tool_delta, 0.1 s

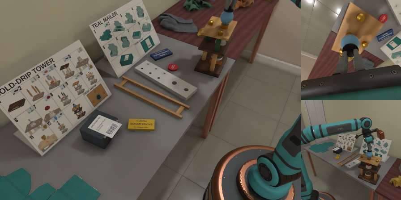R 368 474 1066, -5 98 20, -97 0 -23, 16. Camera 821, 0 72 70, 100 0 0

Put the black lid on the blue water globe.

R500500500500500500518
